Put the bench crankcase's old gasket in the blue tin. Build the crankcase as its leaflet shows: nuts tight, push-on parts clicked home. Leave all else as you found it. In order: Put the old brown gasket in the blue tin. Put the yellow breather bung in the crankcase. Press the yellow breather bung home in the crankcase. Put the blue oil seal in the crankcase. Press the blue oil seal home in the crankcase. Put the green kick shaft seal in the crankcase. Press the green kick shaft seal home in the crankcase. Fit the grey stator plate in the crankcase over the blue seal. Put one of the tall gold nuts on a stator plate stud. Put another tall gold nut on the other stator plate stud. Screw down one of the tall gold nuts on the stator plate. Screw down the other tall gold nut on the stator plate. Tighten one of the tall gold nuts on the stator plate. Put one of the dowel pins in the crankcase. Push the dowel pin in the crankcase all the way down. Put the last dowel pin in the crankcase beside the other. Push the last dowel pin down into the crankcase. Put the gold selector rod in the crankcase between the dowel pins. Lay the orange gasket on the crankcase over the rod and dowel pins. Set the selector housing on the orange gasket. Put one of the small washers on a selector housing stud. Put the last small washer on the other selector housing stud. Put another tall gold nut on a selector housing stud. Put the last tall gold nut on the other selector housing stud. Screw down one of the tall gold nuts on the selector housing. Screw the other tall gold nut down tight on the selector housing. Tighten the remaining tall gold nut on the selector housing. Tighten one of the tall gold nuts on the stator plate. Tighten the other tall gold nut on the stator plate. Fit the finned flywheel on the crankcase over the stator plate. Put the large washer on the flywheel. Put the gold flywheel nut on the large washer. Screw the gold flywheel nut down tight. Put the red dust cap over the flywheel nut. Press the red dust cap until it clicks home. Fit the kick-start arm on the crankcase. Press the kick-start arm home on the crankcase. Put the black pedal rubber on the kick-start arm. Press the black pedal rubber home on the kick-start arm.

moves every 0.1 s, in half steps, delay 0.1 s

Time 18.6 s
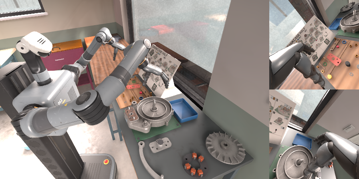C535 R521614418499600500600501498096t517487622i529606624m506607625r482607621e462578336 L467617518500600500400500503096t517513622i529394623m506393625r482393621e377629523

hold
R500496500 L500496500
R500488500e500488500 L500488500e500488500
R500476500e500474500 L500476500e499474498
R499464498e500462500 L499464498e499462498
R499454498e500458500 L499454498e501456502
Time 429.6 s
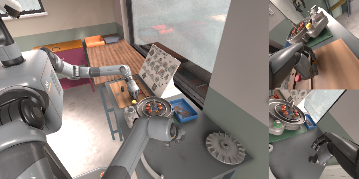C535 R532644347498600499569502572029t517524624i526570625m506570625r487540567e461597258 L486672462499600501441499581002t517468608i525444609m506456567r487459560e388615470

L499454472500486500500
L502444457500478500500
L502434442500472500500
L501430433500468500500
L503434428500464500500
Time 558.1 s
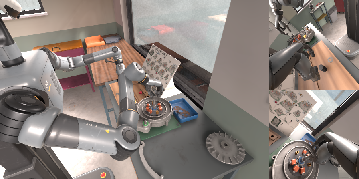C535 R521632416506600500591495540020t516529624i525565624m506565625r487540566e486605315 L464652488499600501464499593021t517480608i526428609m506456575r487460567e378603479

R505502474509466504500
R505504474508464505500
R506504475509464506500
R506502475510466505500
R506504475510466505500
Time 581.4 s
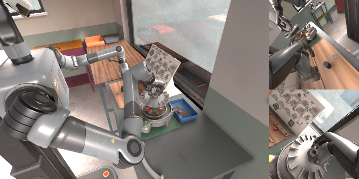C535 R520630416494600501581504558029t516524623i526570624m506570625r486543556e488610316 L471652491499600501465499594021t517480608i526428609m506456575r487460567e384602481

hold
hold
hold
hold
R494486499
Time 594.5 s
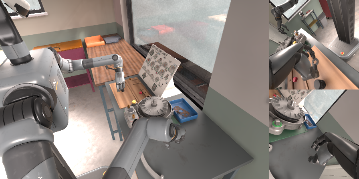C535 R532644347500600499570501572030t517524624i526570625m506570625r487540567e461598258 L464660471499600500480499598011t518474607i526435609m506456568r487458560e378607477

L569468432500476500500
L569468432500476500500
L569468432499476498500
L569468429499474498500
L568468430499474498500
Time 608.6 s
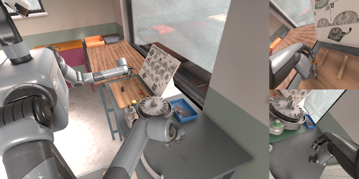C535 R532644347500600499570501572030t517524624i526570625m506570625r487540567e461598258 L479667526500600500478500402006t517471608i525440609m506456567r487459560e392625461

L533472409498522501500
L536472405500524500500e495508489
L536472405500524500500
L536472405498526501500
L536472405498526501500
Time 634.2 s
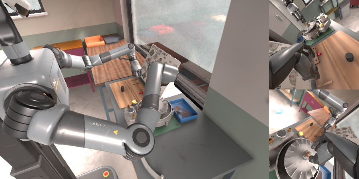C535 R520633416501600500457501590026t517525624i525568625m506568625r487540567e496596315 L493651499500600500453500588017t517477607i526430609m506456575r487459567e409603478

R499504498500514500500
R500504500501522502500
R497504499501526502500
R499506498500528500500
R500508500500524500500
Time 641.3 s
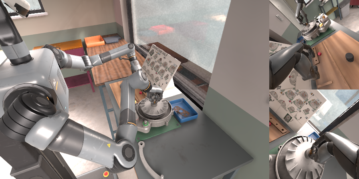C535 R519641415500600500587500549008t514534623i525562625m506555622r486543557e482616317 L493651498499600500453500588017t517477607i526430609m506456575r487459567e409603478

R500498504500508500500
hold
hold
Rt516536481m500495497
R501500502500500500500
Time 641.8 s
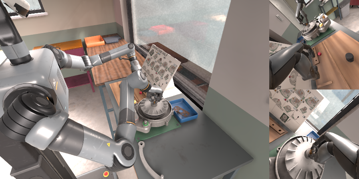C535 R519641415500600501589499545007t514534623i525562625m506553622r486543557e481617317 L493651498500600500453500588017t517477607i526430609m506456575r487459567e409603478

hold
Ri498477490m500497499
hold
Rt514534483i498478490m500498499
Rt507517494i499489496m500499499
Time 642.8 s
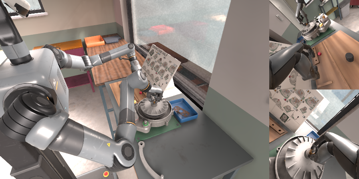C535 R520641415500600501589499545011t514531623i525564625m506553621r486543557e481617317 L493651498499600500453500588017t517477607i526430609m506456575r487459567e409603478

Rt502493500i501506500m500513503r500498504
Rt503493500i500504500m500515503r500498506
Ri500501500m500515503r500498507
Rt501499501m500505502r500499506
Rm500500501
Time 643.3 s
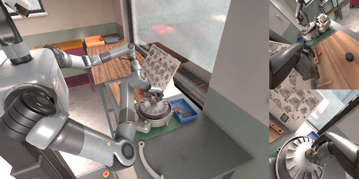C535 R519641416500600501589499545029t517524623i526569625m506570624r487541563e481617318 L493651499499600500453500588017t517477607i526430609m506456575r487459567e409603478

Rm500497500r500500503
R500494500t500501500
R500486500498502501500
R499476503
R499472503
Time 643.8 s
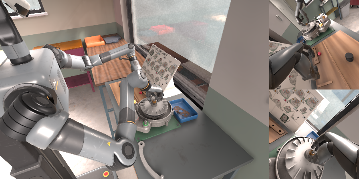C535 R519639415500600500590500544026t517525624i525568625m506568625r487540567e482616319 L493651499499600500453500588017t517477607i526430609m506456575r487459567e409603478

R498474501
R499478498
R500486500
hold
hold
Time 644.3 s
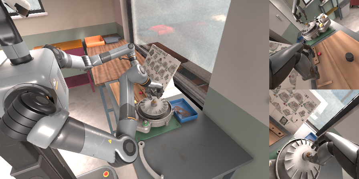C535 R519633416500600500590500544026t517525624i525568625m506568625r487540567e483615320 L493651499500600500453500588017t517477607i526430609m506456575r487459567e409603478

hold
R499500498500494500500
R499500498500490500500
R500502500500484500500
R500502500500478500500
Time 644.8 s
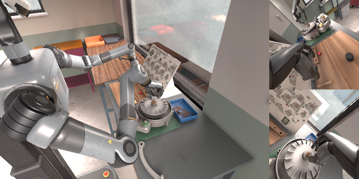C535 R519633416500600500586500551026t517525624i525568625m506568625r487540567e483615318 L493651499500600500453500588017t517477607i526430609m506456575r487459567e409603478

R501502497500472500500
R499502498500466500500
R500502500500464500500
R500502500500464500500
R499502498500466500500
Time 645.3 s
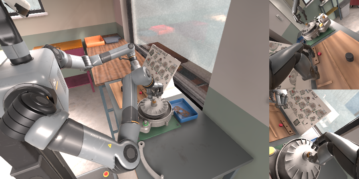C535 R519634416501600500566500575026t517525624i525568625m506568625r487540567e485613313 L493651499500600500453500588017t517477607i526430609m506456575r487459567e409603478

R499502498498468501500
R500504500498472501500
R500506500500478500500
R500518500500488500500
R500532500500496500500
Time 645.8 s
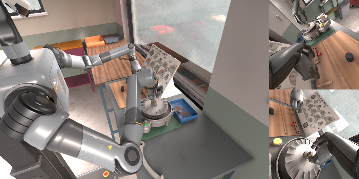C535 R519636416501600499547501588026t517525624i525568625m506568625r487540567e486611310 L493651499500600500453500588017t517477607i526430609m506456575r487459567e409603478

R500528500
R499518498
R499512498
R500508500
R500504500
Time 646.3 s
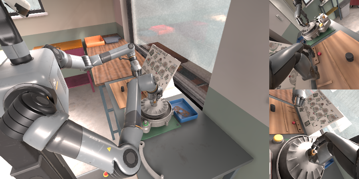C535 R519641416501600499547500588026t517525624i525568625m506568624r487540567e485612309 L493651499500600500453500588017t517477607i526430609m506456575r487459567e409603478

hold
hold
hold
R500498500t500502500i500497500m500499501
R500494500t500505500i499494500m500496501e508492498
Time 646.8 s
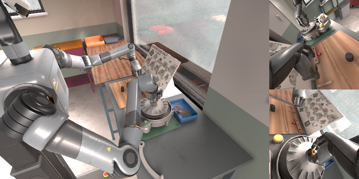C535 R519641416501600499547500588025t517525624i525568625m506568624r487540567e485612309 L493651499500600500453500588017t517477607i526430609m506456575r487459567e409603478

R500494500i499494500
Rt500505500i499494500m500494500
Rt500505500i499493500m500494500
Rt500505500i500498500m500494500
R499500498t500507498i500494498m500496498
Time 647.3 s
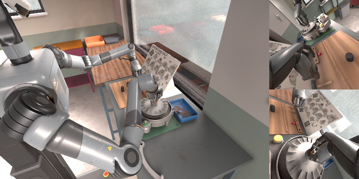C535 R519640416501600499547500588015t517530624i525561626m506562626r487540567e486611309 L493651499500600500453500588017t517477607i526430609m506456575r487459567e409603478

Rt502522492i499488495m500489494r500500497
Rt504534484i498481492m500483490
Rt505536482i498480491m500480489r500500497
Rt505530487i499484493m500483491r500500497
Rt506526489i499485494m500484492r500500497
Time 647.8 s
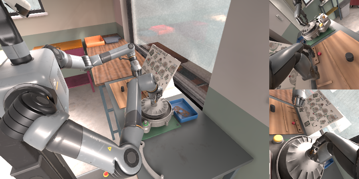C535 R519640416501600499547500588012t515533623i525560625m506563625r487541563e486612309 L493651499499600500453500588017t517477607i526430609m506456575r487459567e409603478

Rt506524490i499486495m500485492r500500497
R499498498r500500497
Rt507527489i499485494m500484492
Rt507530487i499483493m500482491r500501497
Rt508533484i498481492m500481489
Rt508535483m500480489r500501498
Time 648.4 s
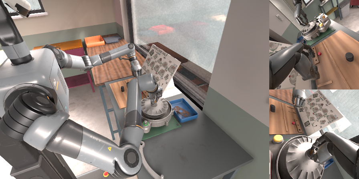C535 R519641416501600499547500588012t515533623i525560625m506563625r487541558e486612309 L493651499499600500453500588017t517477607i526430609m506456575r487459567e409603478

Rr500501499
Rr500501499
R499496498498506501500
R499496498500512500500
R499496498500516500500
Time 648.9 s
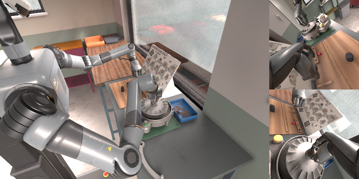C535 R519641416501600499550500587012t515533623i525560625m506563625r486543557e485612309 L493651499499600500453500588017t517477607i526430609m506456575r487459567e409603478

R499496498500516500500
R499496498498516501500
R499496498498516501500
R499496498500516500500t511534483m500479488
R499496498500518500500
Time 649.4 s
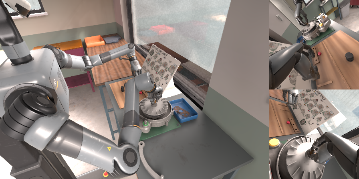C535 R519640416500600500561500579012t513533623i525560625m506563625r486543557e484614311 L493651499499600500453500588017t517477607i526430609m506456575r487459567e409603478

R499496498498518501500
R499496498498516501500
R499496498498516501500
R499496498500518500500t512535483
R499496498500518500500
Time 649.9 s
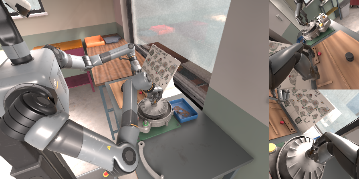C535 R519640416500600500572500569012t514533623i525560625m506563625r486543557e483616313 L493651499499600500453500588017t517477607i526430609m506456575r487459567e409603478

R499496498498516501500
R499496498498512501500
Rt514535483m500478488
hold
hold
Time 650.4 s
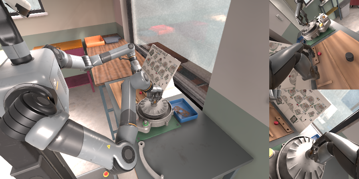C535 R519640416500600500578500562012t514533623i525560625m506563625r486543557e482616314 L493651499499600500453500588017t517477607i526430609m506456575r487459567e409603478

hold
Rt510531486i499483493m500485492
Rt504513496i499492498m500497499
Rt499499500i500499500m500505502
Rt499499500i500501500m500506502
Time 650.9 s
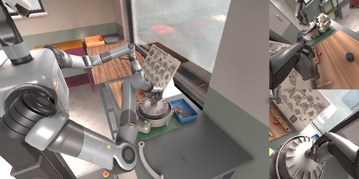C535 R519640415500600499579500562010t516533623i525561625m506558623r486543557e482616314 L493651499499600500453500588017t517477607i526430609m506456575r487459567e409603478

Rt500498500i500501500m500506502
Rt500498499i500502499m500505500
Rt501495499i500504499m500505500
Rt501494500i501506499m500505499r500499505
Rt501496501i500504500m500503500
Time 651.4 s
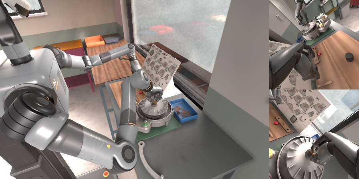C535 R519640416500600499579501561021t516528623i525565624m506566625r486543557e482616315 L493651499500600500453500588017t517477607i526430609m506456575r487459567e409603478

Rr500500506
Rr500499505
Rr500499505
hold
R500494500
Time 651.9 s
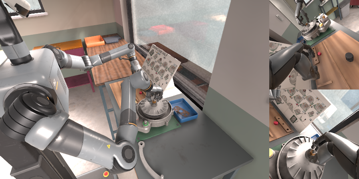C535 R519640416500600499579501561026t516525624i525568625m506569625r487541565e482616315 L493651499499600500453500588017t517477607i526430609m506456575r487459567e409603478

R500486500
R500476500497500499500
R500472500
R500474500
R500480500
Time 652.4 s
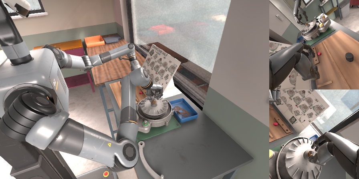C535 R519635416500600498579501561026t516525624i525568625m506569625r487541566e484614316 L493651499500600500453500588017t517477607i526430609m506456575r487459567e409603478

R500488500
hold
hold
R499494491500502500500t500499500i500502500m500501500 L504508491
R499492479500504500500t500494500i501506500m500506500 L506518480
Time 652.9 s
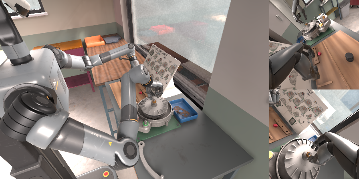C535 R519633415500600498579501561026t516525624i525568625m506569625r487541566e484614316 L493651499500600500453500588017t517477607i526430609m506456575r487459567e409604478

R498500459500506500500 L512528467501500502500
R498510436500508500500 L519536455
R498516417500510500500 L525542445
R497518403500512500500e470510417 L526546439
R495520400500512500500e464506412 L522544449503500501500
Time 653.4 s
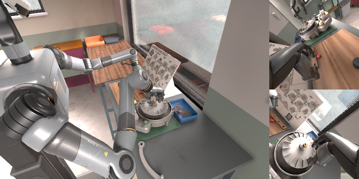C535 R519634399500600498583501555038t516519624i526574625m506574625r487541566e479617300 L498661487499600500453499588017t517477607i526430609m506456575r487459567e411609473

R496522397498512501500e457502411 L517538459
R496522397498512501500 L511528472
R494522395500514500500 L507522484
R494522395500514500500 L503516493
R494522398500512500500 L501508497
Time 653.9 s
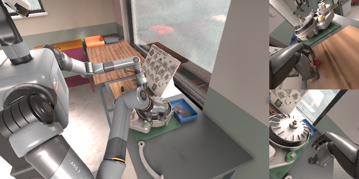C535 R518640370500600499590501544038t516519624i526574625m506574625r487541566e464616276 L502670479498600502453498588017t517477607i526430609m506456575r487459567e413612470

R496520402498512501500 L499504498
R496520406498512501500
R497518422500510500500
R497518438500508500500
R498518462
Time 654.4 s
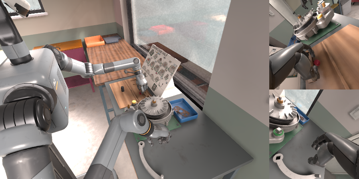C535 R517646346499600499594501535038t516519624i526574625m506574625r487541566e447610259 L502671478498600502453498588017t517477607i526430609m506456575r487459567e413612470

R499522479498502501500
R500518493
R500512500500502500500
R500506500
hold
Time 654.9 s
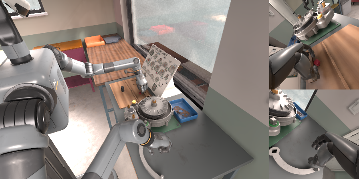C535 R517650342499600499595501532038t516519624i526574625m506574625r487541566e444610258 L502671478498600502453498588017t517477607i526430609m506456575r487459567e412612470

hold
L500508500
L500516500497500499500
L499518498
L500516500
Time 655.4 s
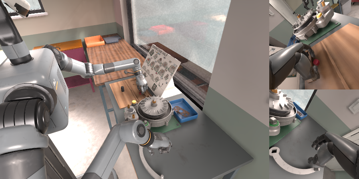C535 R517650342499600499595501532038t516519624i526574625m506574625r487541566e444610258 L502673478499600500453499588017t517477607i526430609m506456575r487459567e413613469

L500512500
L500506500
hold
hold
Lt500497500i500503500
Lt500495500i500505500
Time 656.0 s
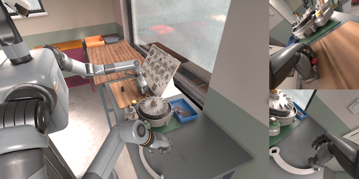C535 R517650342499600499595501532038t516519624i526574625m506574625r487541566e444610258 L502675478499600500453499588017t517477608i526431609m506456575r487459567e414613468

hold
Li500505500
Li500505500
Lt500499500i500505500
Lt500501500i500501500
